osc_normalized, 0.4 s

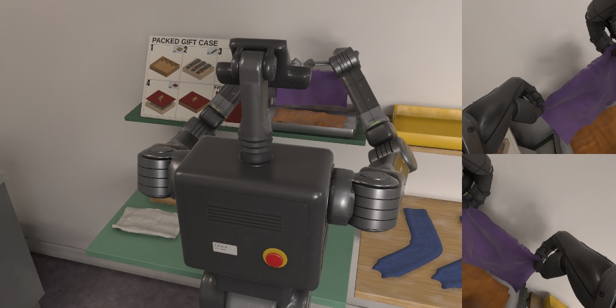R 708 -95 1272, 57 0 -82, 82 10 57, 0, tips 16 41 123, 20 55 125, 4 53 124, -12 49 121, -27 51 109. L 709 95 1273, 58 0 -82, -81 11 -57, 0, tips 15 -44 122, 21 -57 125, 4 -56 124, -13 -53 121, -28 -55 109. Base. Camera -716 -196 1788, 82 28 -50, 30 -95 -5

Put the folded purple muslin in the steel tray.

[0.161, 0.001, -0.089, 0.000, 0.000, 0.000, 1.00, 0.000, 0.000, 0.000, 0.000, 0.000, 0.000, 0.000, 0.000, 0.000, 0.000, 0.000, 0.000, 0.000, 0.000, 0.000, 0.161, -0.002, -0.092, 0.001, 0.006, -0.001, 1.00, 0.000, 0.000, 0.000, 0.000, 0.000, 0.000, 0.000, 0.000, 0.000, 0.000, 0.000, 0.000, 0.000, 0.000, 0.000, 0.000, 0.000, 0.000]
